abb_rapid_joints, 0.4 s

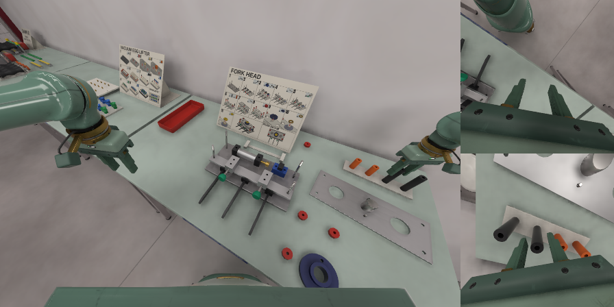R joints 73 65 -77 49 116 -94 11, 460 -626 77, 0 0 -100, 1 100 0, 40. L joints 107 67 -101 123 128 -106 80, 388 300 204, -1 1 -100, 15 99 0, 46. Torso joints 369. Base. Head 0 49. Camera 133 0 553, 66 0 -75, 0 -100 0
T_ROB_R: MoveAbsJ [73.0,65.3,-76.9,48.5,116.3,-94.0,11.2], vmax, fine, tool0;
T_ROB_R: g_MoveTo 40.1;
T_ROB_L: MoveAbsJ [107.4,67.2,-101.3,122.7,127.6,-106.4,80.1], vmax, fine, tool0;
T_ROB_L: g_MoveTo 46.4;
Set_torso [369.3];
Set_base [0.0,0.0,0.0];
Set_head [0.1,48.8];

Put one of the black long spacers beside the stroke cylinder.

T_ROB_R: MoveAbsJ [72.9,65.4,-76.8,48.6,116.3,-94.0,11.2], vmax, fine, tool0;
T_ROB_R: g_MoveTo 0.1;
